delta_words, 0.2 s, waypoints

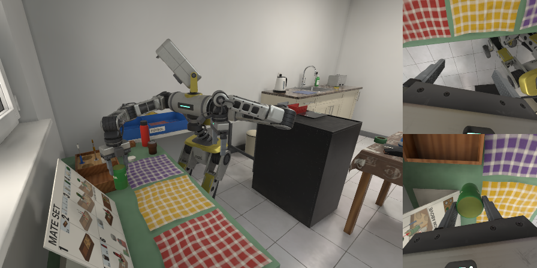R -362 442 745, 0 100 0, 69 0 73, 55. L 72 350 775, 0 100 0, -21 1 98, 110. Base. Camera 592, 0 35 94, 100 1 0

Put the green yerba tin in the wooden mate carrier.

R left 21 up 20 away 15 cw 1 close 3 L right 0
